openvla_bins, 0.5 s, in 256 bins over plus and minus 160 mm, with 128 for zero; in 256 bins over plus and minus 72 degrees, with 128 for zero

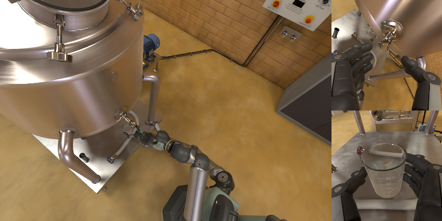R -305 148 1414, -89 -30 35, 44 -75 49, 66, tips 0 -45 145, 23 38 147, 0 39 147, -23 37 147. L -101 100 864, -75 -35 56, 32 -93 -16, 56, tips 0 37 145, 23 -35 147, 0 -36 147, -23 -36 147. Camera 1527, 14 -49 -86

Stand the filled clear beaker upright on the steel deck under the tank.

100 120 206 126 134 137 104 128 128 128 128 128 128 128 128 128 128 128 128 128 128 128 128 128 128 113 128 128 128 128 128 128 128 128 128 128 128 128
